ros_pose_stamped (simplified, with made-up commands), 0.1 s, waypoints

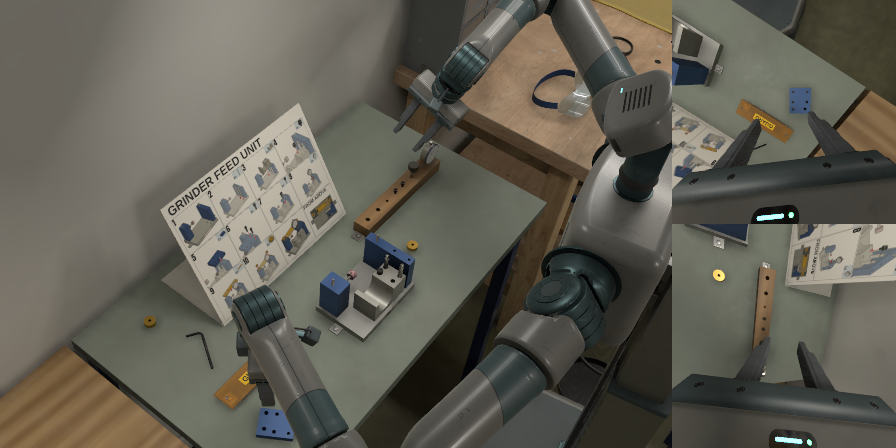R 543 -197 188, 38 3 -93, 91 -17 37, 50. L 509 472 142, 4 -14 -99, -49 86 -14, 87. Camera 72 1131 1487, 28 -59 -76, -88 -48 4
right_pose: {position: {x: 0.5433, y: -0.1973, z: 0.1884}, orientation: {x: 0.749, y: 0.634, z: 0.158, w: 0.112}}
right_gripper: {position: 0.0502}
left_pose: {position: {x: 0.5089, y: 0.4718, z: 0.1417}, orientation: {x: 0.256, y: -0.964, z: 0.071, w: 0.001}}
left_gripper: {position: 0.0871}

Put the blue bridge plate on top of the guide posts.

right_pose: {position: {x: 0.5464, y: -0.2046, z: 0.1893}, orientation: {x: 0.748, y: 0.633, z: 0.160, w: 0.115}}
left_pose: {position: {x: 0.4938, y: 0.4871, z: 0.0980}, orientation: {x: 0.213, y: -0.977, z: 0.021, w: 0.000}}
